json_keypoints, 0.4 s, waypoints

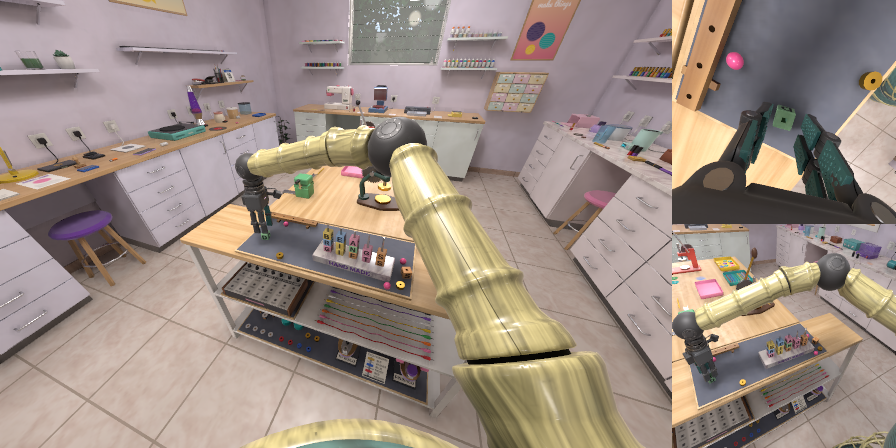R 869 110 73, 0 0 -100, -96 29 1, 40. Base. Head -12 36. Camera 135 -19 579, 79 -17 -59, -21 -98 0
{"arm": {"points": [869.6, 109.6, 193.4, 897.9, 101.1, 73.2, 840.2, 118.8, 73.6]}, "base": [0.0, 0.0, 0.000], "head": [-0.209, 0.627]}

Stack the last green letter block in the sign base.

{"arm": {"points": [869.9, 109.3, 164.5, 898.1, 100.8, 44.4, 840.5, 118.5, 44.7]}}
